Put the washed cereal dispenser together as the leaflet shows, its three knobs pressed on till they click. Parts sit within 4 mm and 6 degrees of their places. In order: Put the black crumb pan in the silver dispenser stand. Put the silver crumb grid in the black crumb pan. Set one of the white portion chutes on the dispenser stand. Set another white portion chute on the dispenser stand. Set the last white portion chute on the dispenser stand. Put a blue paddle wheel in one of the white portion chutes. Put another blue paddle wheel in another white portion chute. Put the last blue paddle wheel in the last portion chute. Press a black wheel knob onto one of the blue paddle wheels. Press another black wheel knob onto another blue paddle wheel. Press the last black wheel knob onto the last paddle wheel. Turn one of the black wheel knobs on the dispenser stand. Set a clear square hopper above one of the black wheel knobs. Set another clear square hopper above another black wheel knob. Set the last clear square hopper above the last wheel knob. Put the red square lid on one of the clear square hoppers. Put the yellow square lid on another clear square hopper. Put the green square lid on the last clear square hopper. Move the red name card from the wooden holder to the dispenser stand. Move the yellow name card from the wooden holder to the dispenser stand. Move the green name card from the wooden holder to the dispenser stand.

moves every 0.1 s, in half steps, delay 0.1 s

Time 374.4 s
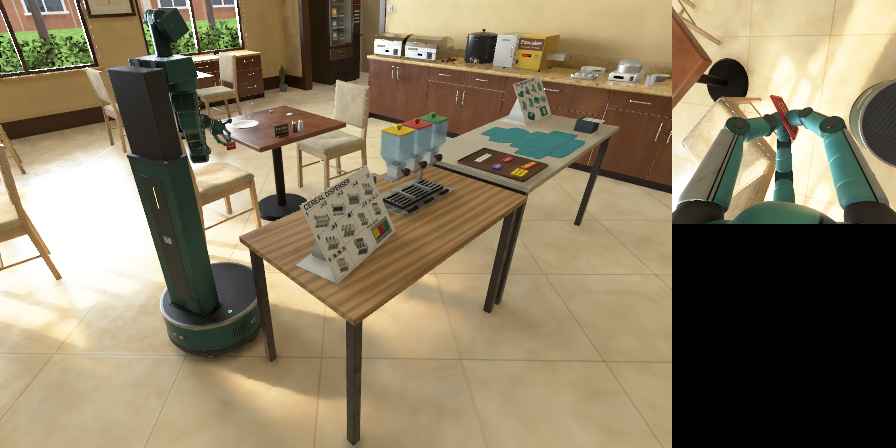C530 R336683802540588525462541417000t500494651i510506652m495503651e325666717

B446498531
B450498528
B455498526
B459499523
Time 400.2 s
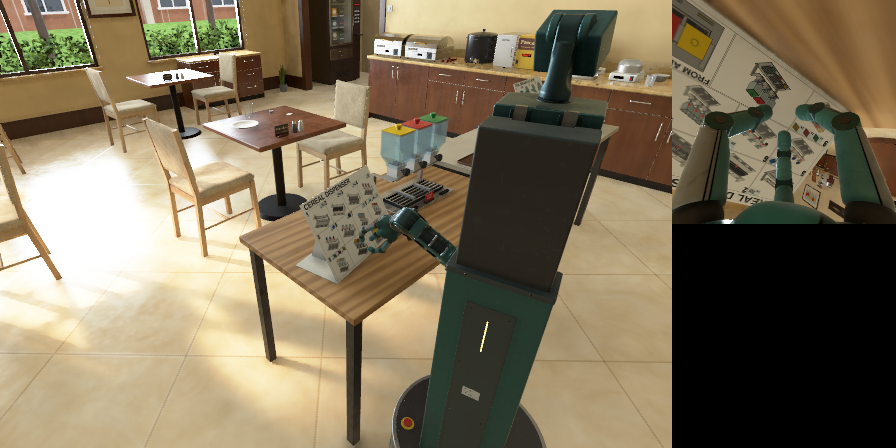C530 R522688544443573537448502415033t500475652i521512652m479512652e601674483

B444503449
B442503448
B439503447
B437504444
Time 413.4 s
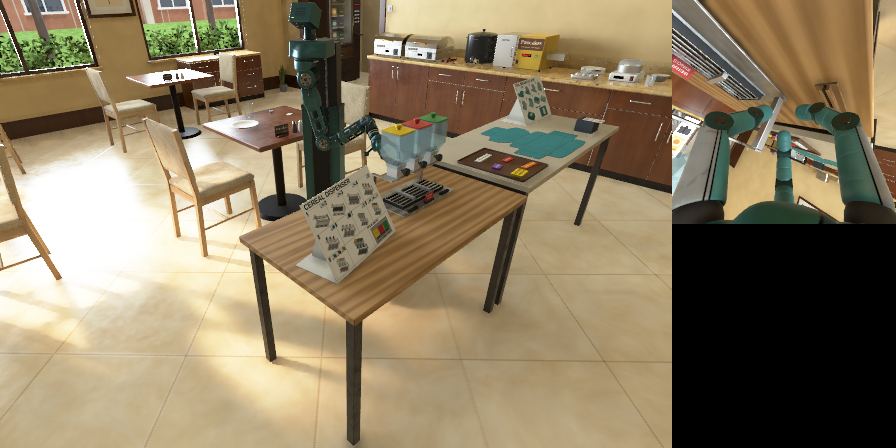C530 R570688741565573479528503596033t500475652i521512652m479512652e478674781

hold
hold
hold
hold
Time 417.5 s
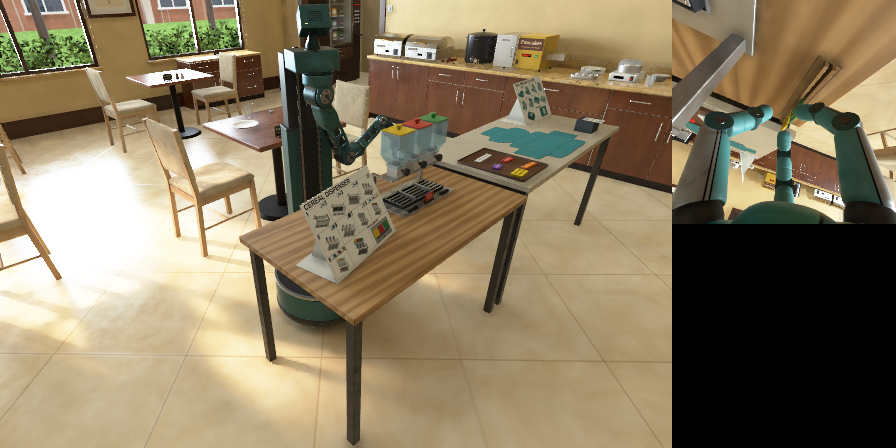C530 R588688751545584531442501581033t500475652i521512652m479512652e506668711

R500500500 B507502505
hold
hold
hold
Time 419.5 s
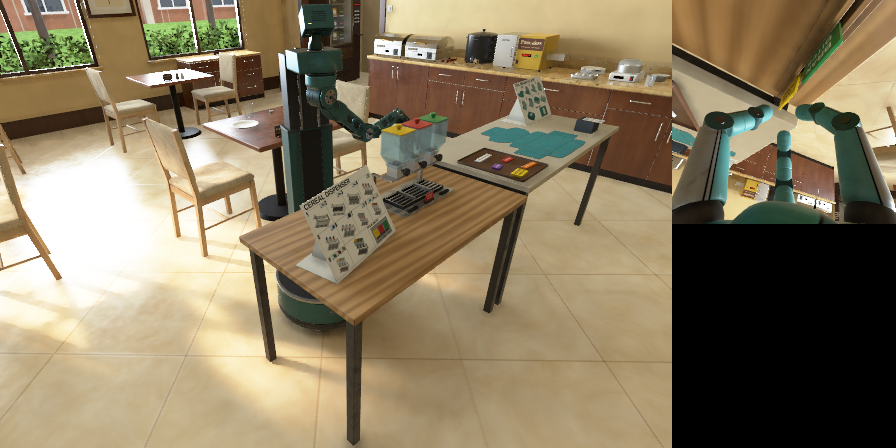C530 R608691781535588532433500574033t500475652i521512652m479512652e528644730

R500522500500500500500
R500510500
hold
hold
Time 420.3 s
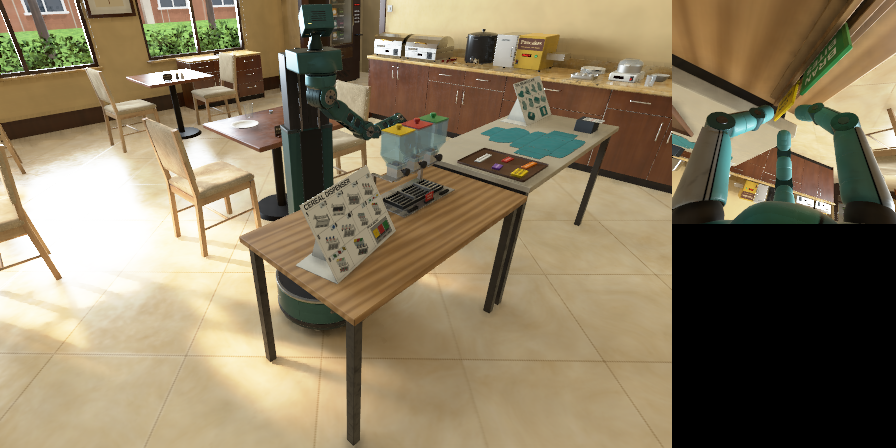C530 R608697781535588532433500574028t500478652i520511652m481511652e529644730

R500524500t500505500i496497500m504498500
R500518500t500505500i496497500m504498500
Rt500505500i495497500m504497500
R500502500t500505500i495497500m504497500
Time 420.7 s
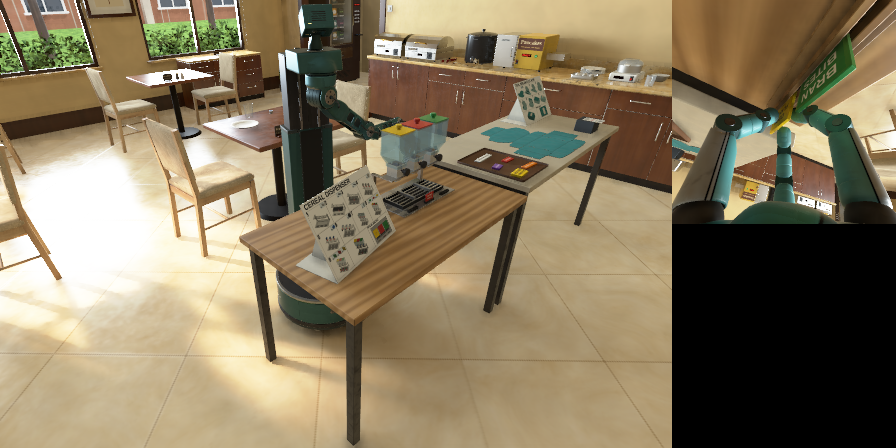C530 R608703781535588532433500574017t500484652i515509653m485509653e529643730

Rt500505500i495497500m504497500
Rt500503500i495497500m505497500
Rt500499500i499500500m505497500
Ri500500499m506497499
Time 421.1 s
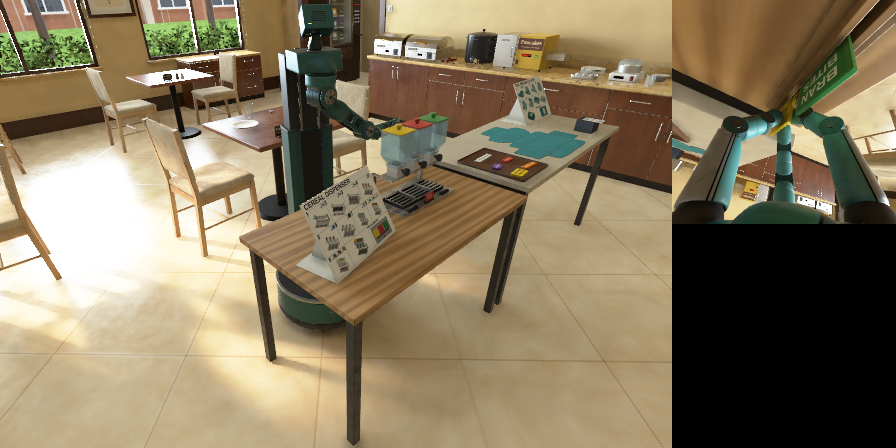C530 R608703781535588532433500574008t500488653i511506653m489506653e529643731

Rt500502499i498499499
Rt500513494i486492492m511493492
Rt500522488i476486484m521488484
Rt500527483i471483477m527484476
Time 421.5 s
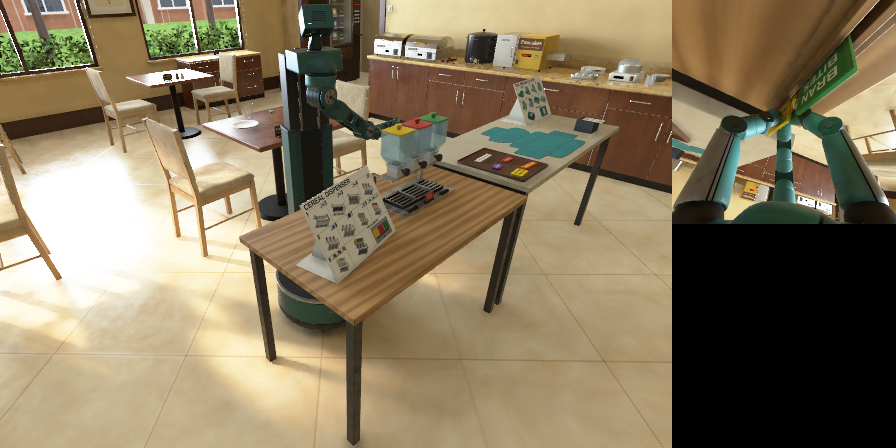C530 R608703781535588532433500574003t500488653i508505652m493504653e529643731

Ri474484478m526484478
Rm525485479
Rt500525484i475485479m525485479
Ri475484479m525484479
Ri475484479m525484479
R500496500i475484479m524484479
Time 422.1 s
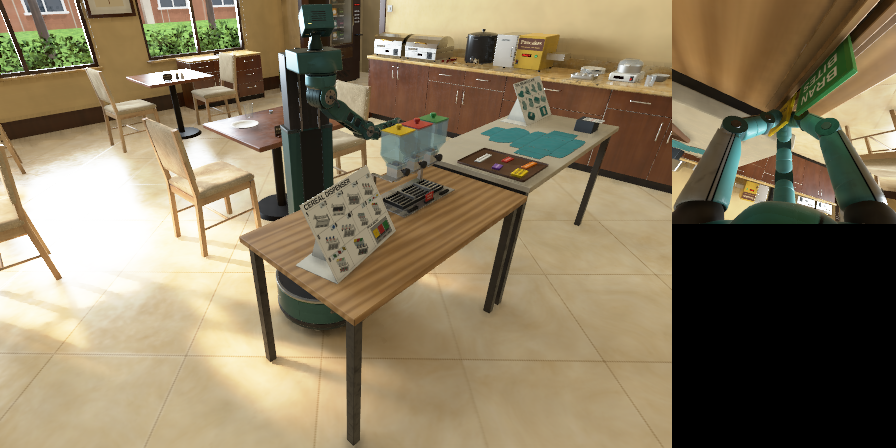C530 R608703781535588532433500574000t500489652i506503651m494503651e529643731

R500482500i475484479m524484479
R502466499i475484479m524484479
R507450496498498501500i475484479m524484479
R515434491493498500500i476483479m524483479
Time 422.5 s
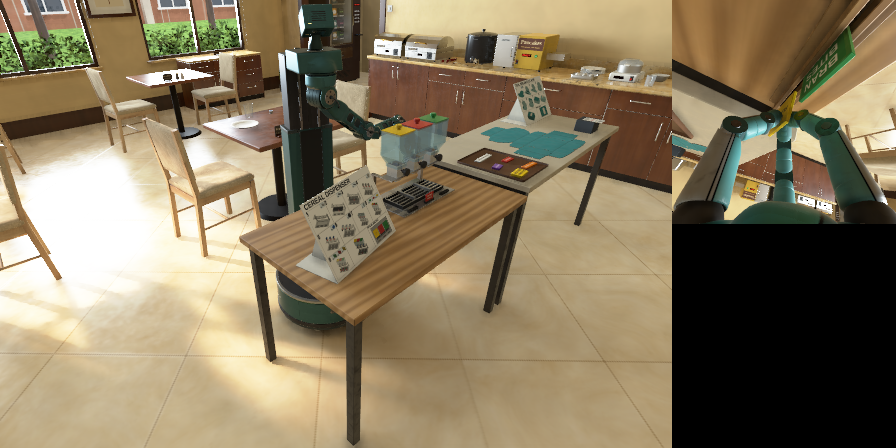C530 R609698781535588532433500574000t500489652i506503651m494503651e529644730

R538420477486498499500i476483479m524483480
R556410462481494500500i476483479m523483480
R567406448479492501500i476483479m523483480
R567408436480492502500i476483479m523483480
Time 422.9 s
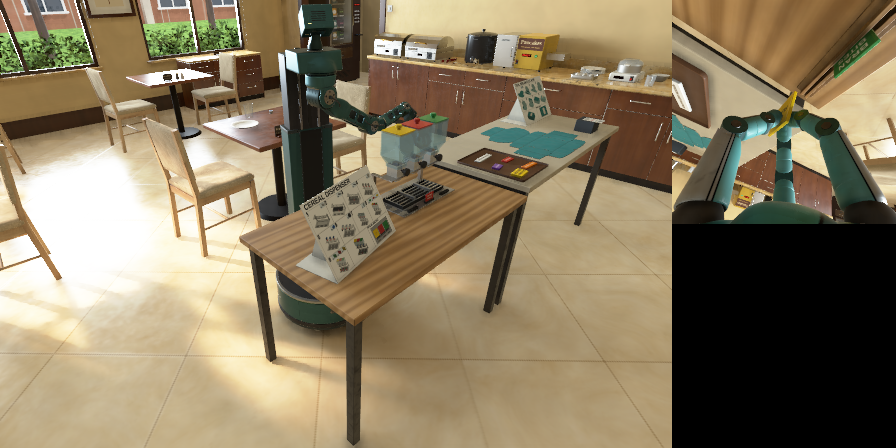C530 R618680774534591523430508571000t500489652i506503651m494503651e535637731

R565410426484492500500i476483479m523483480
R562414421487492501500t500526484i476482479m523482480
R558416414489492502500i476482479m523482480
R553418410492492502500i476482479m522482480
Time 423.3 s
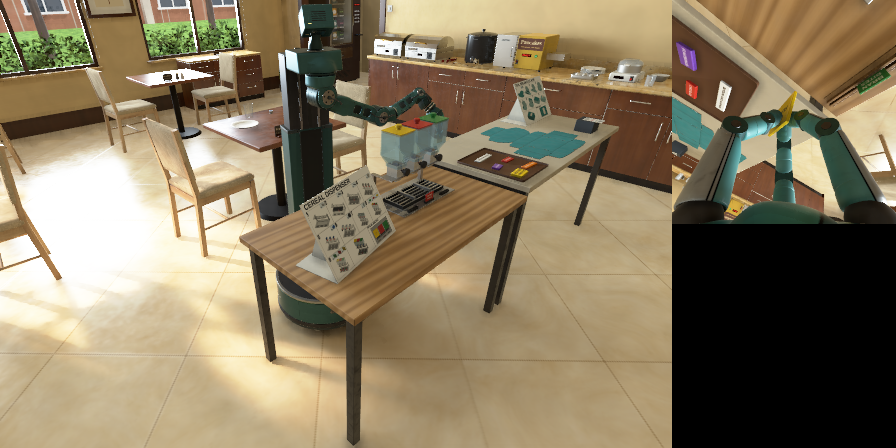C530 R632660757532594514426515565000t500489652i506503651m494503651e545625727

R547424404496492505500i476482479m522482480
R543424397500492504500i477482479m522482480
R538428393502492503500i477482479m522482480
R532432390504492502500t500526483i477482479m522482480
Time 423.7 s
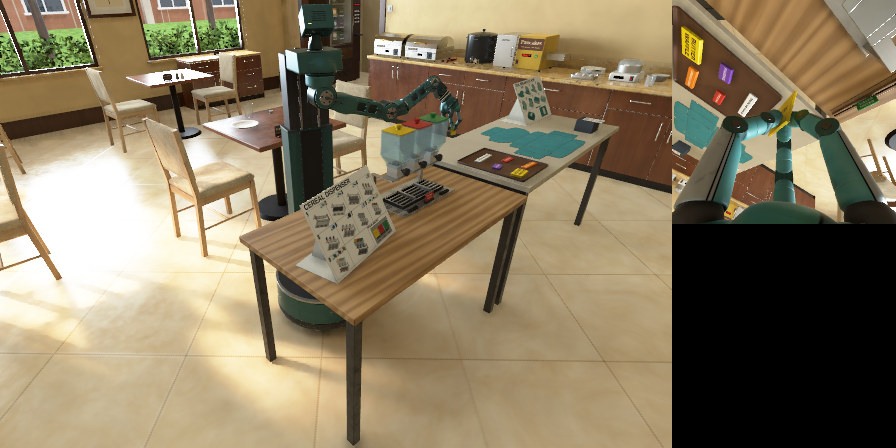C530 R642643735528595514421514560000t500489652i506503651m494503651e555617717

R527436386507492503500i477482479m522482480
R522440382509494504500i477482479m522482480
R516446379512494504500i477482479m521482480
R509452375515494505500i477481479m521481480
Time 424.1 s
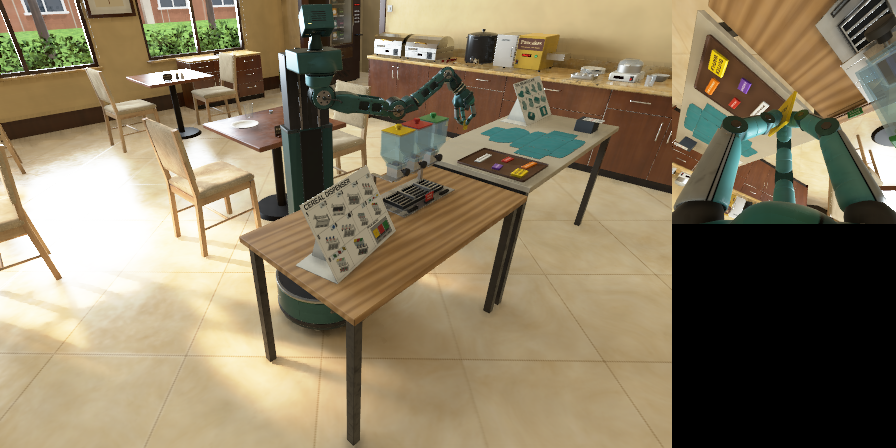C530 R647629710524595521418509556000t500489652i506503651m494503651e562610700

R503458372516494504500i477481480m521481481
R494464370518496503500i477481480m521481481
R486474368521496504500i478481480m521481481
R482482369521498504500i478481480m521481481
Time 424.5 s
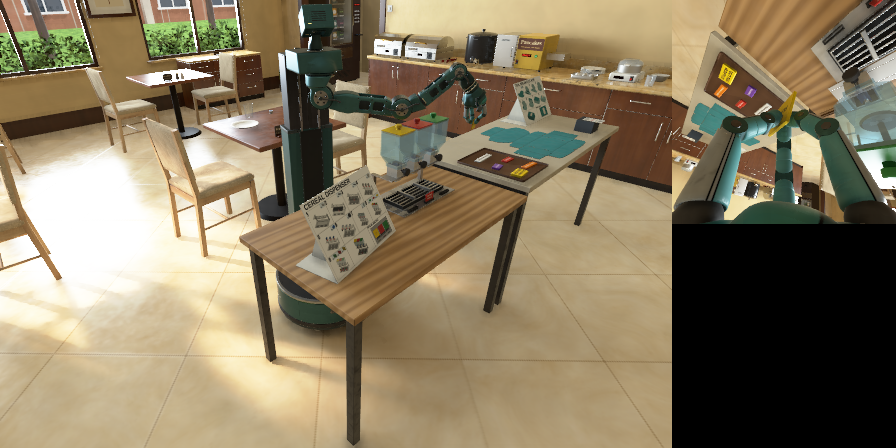C530 R647621682520592534415499553000t500489652i506503651m494503651e565604679

R473494369521500504500i478481480m520481481
R464504370523500503500i478481480m520481481
R454520376523500503500i478481480m520481482
R446534383521502504500i478481480m520481482
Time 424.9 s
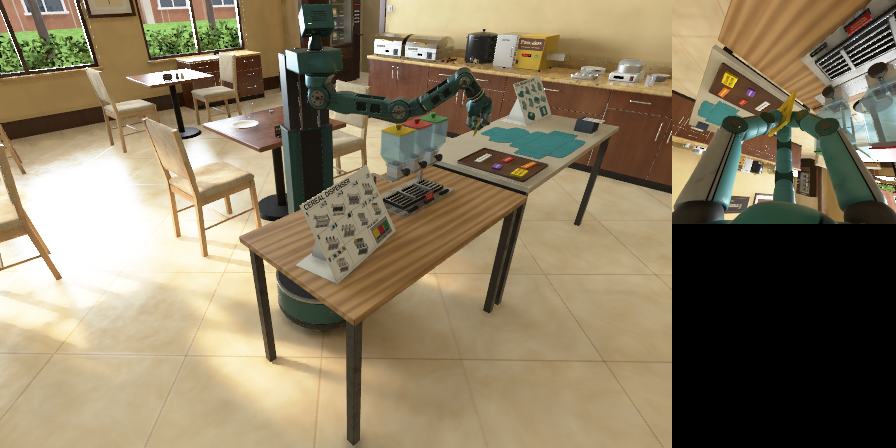C530 R640620654518585549415488552000t500489652i506503651m494503651e561600657

R441552393516506504500i478481480m520481482
R434564406513508502500i478481480m520481482
R430580426510508501500i478481480m520481482
R428592438505508501500i479481480m519481482
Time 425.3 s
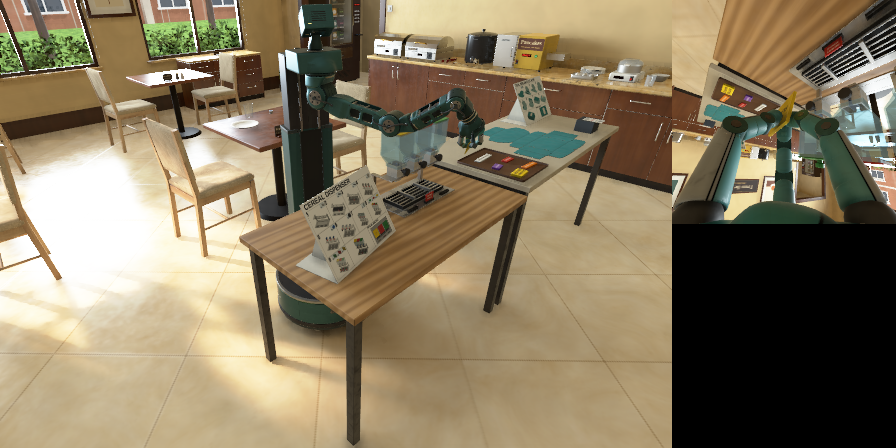C530 R626632632519579558418480554000t500489652i506503651m494503651e552610641

R428600457501508502500i479481480m519481482
R428606473496510500500i479481480m519481482
R428610489493512500500i479481480m519481482
R429612503490512499500i479481480m519481482
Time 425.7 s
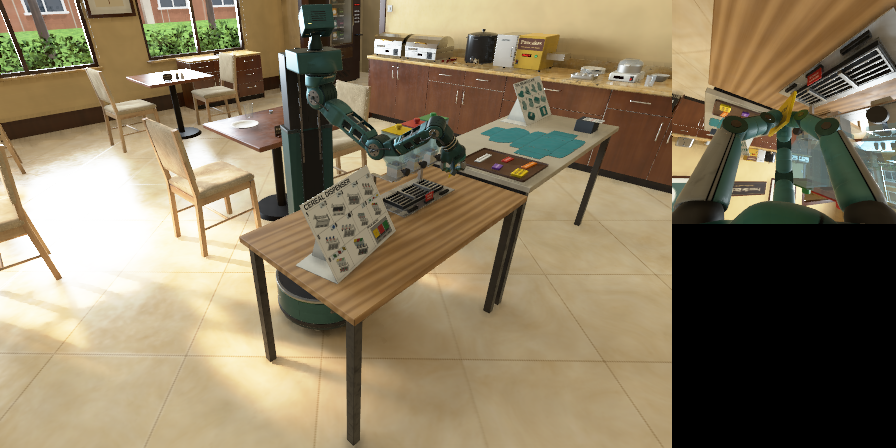C530 R610655623523580556422481560000t500489652i506503651m494503651e539633637

R435612516485512498500i479481481m519480483
R437614526482512497500i479481481m518480483
R439610539481512495500t500525484i473485477m527485477
R442602547481510495500
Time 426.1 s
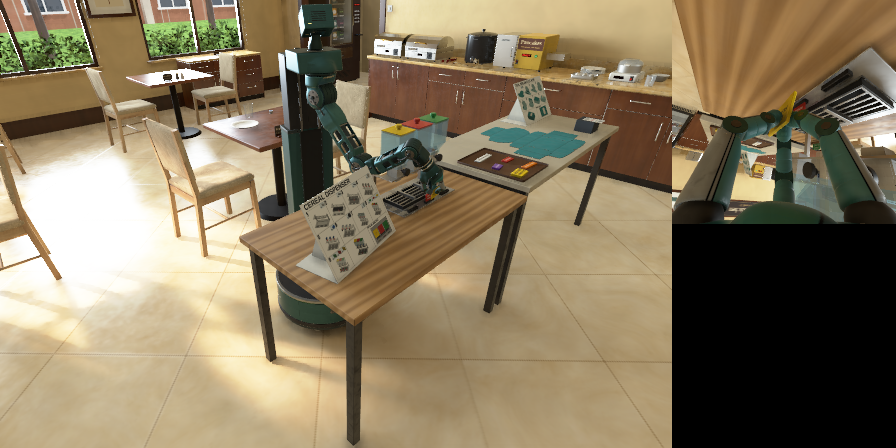C530 R595680627530585543428490569000t500489652i506503651m494503651e522657649

R447582551485508498500
R454558548489506497500
R460534543
R464518538
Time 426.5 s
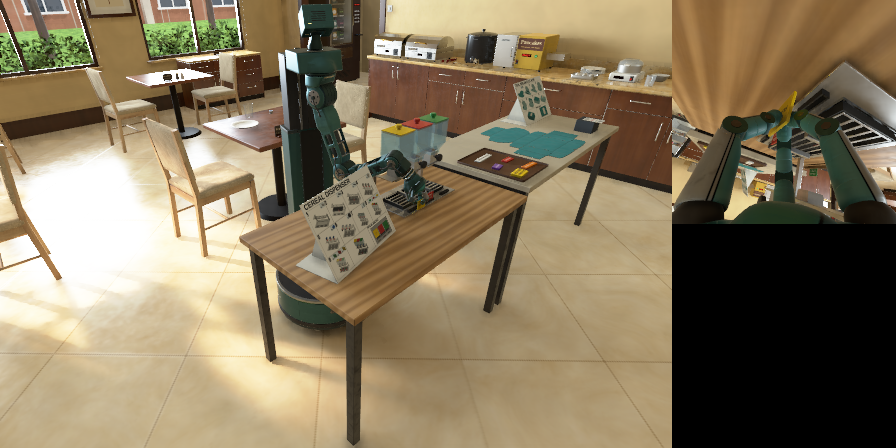C530 R584696638535588532432500573000t500489652i506503651m494503651e505671666

R472510531
R478506525
R486504515
R494502506
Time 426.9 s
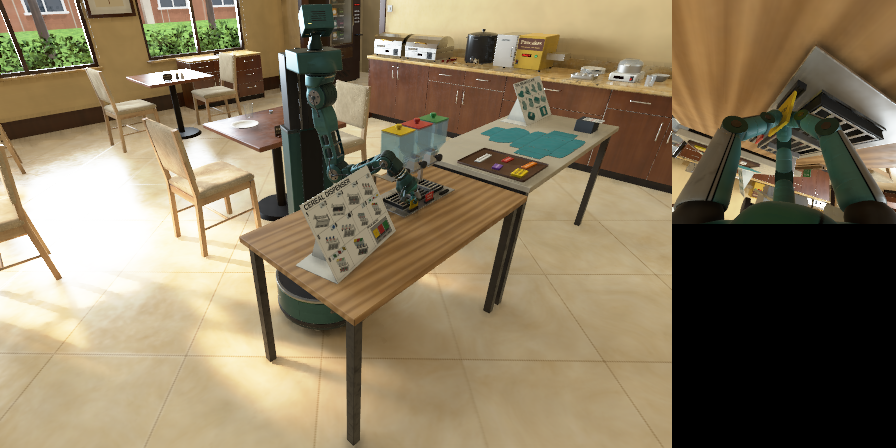C530 R578698644535588532432500574000t500489652i506503651m494503651e497674672

hold
hold
R498502501498500501500
R497504502496502500500
R498506504495502499500
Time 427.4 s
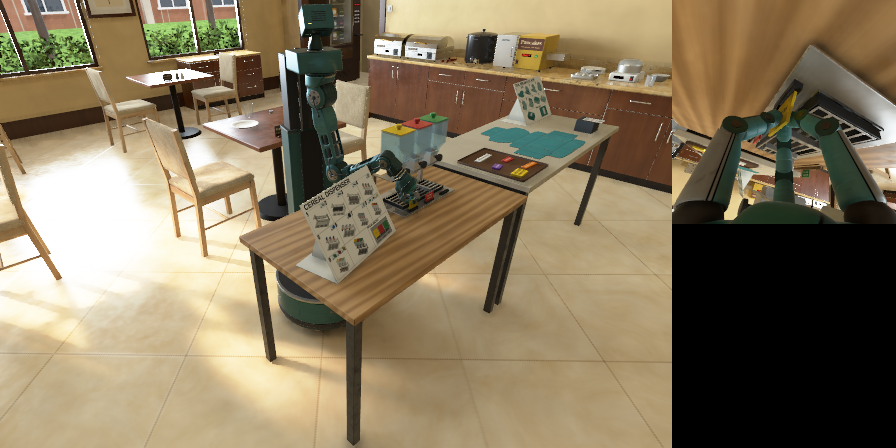C530 R578699644535588531432500574000t500489652i506503651m494503651e496674673

R498510501
R500512500
R500514500
R498516501
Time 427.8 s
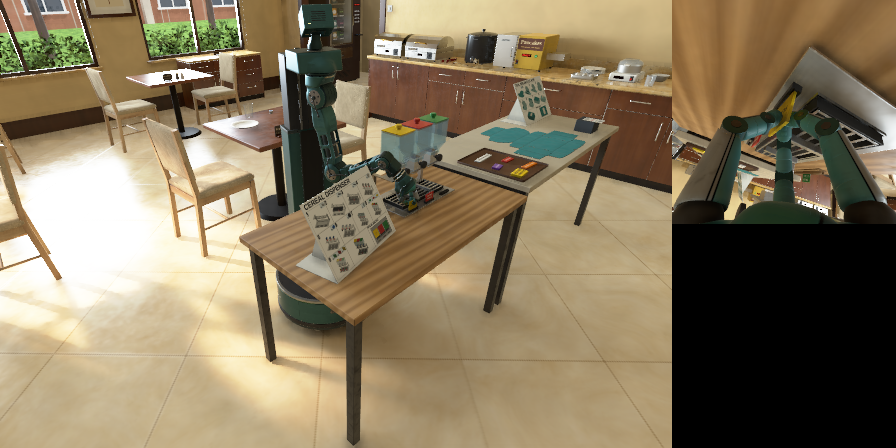C530 R578701645535589529433502574000t500489652i506503651m494503651e494675674

R498512501
R498508501
hold
R500500500500500500500
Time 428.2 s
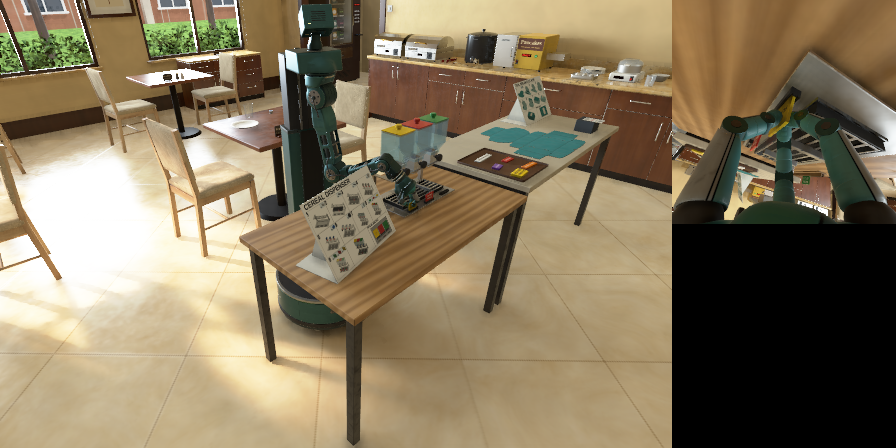C530 R578702645536589529433503574000t500489652i506503651m494503651e494675675

hold
hold
hold
hold
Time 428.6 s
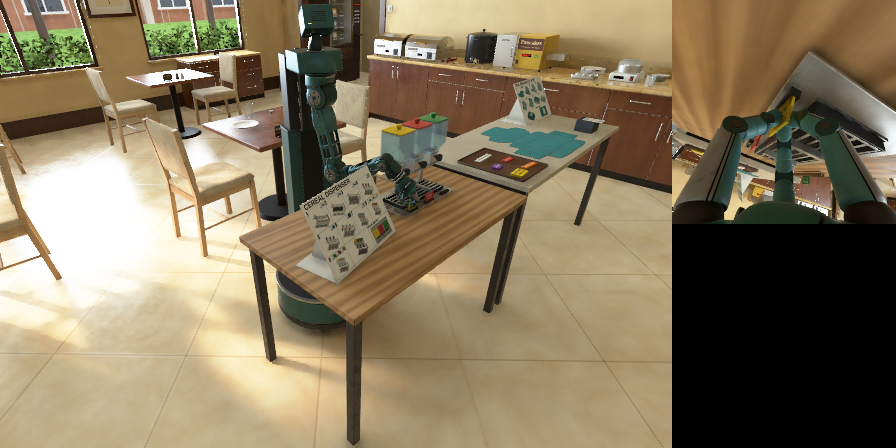C530 R578702645536589529433503574000t500489652i506503651m494503651e494675675

hold
Rt500524486i475485479m525485479
R498500501t500512494i487492491m513492491
Rt500499500i499500500m501500500
Ri501500500m499500500
Rt500499500i501501500m499501500
Rt500499499i502501499m499501499
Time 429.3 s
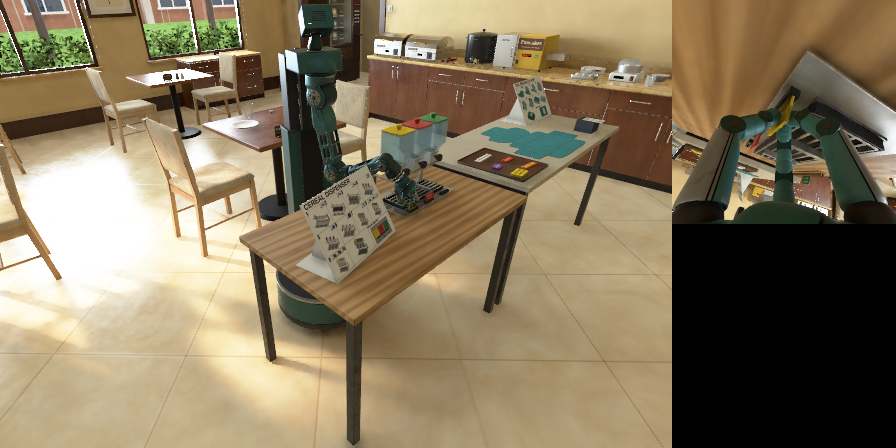C530 R578702645536589529433503574004t500486653i507504652m493504652e494675675

Rt500498499i502501499m498501499
Rt500494499i507504500m492505500
Ri507504501m491505501
Rt500498500m494503501
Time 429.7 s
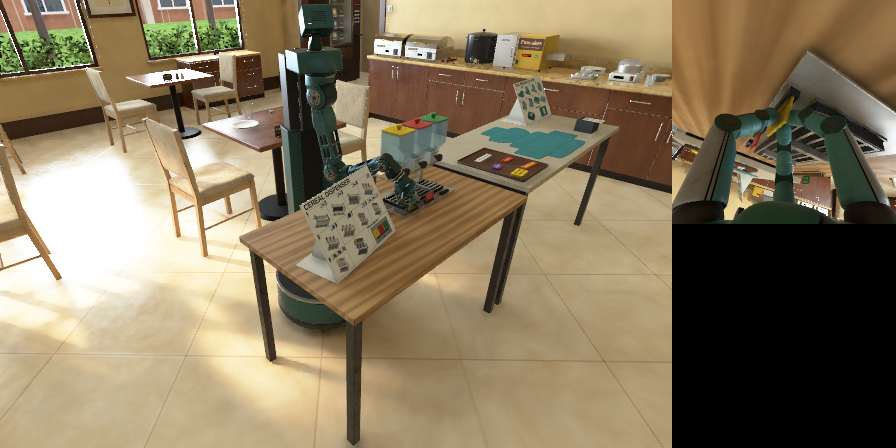C530 R578702645536589529433503574014t500482652i511507651m488507651e494675675

hold
hold
Rt500501500
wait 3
R500484500t500496500i504502500m496502500
R500466500t500494500i506503500m494503500
